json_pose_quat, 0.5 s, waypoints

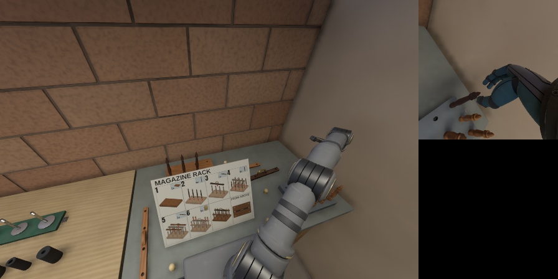R 340 -570 220, 1 -5 -100, 27 -96 5, 27, tips 12 20 104, 20 59 105, 5 60 105. Base. Camera 22 134 720, 76 -22 -61, -28 -96 0
{"arm": {"position": [0.340, -0.570, 0.220], "rotation": [0.026, 0.990, 0.136, 0.003], "gripper": 0.027, "thumb": [0.012, 0.020, 0.104], "index": [0.020, 0.059, 0.105], "middle": [0.005, 0.060, 0.105]}, "base": [0.000, 0.000, 0.000]}

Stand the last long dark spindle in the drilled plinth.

{"arm": {"position": [0.339, -0.570, 0.177], "gripper": 0.024, "thumb": [0.012, 0.023, 0.104], "index": [0.020, 0.056, 0.105], "middle": [0.005, 0.058, 0.105]}, "base": [0.001, 0.000, 0.000]}
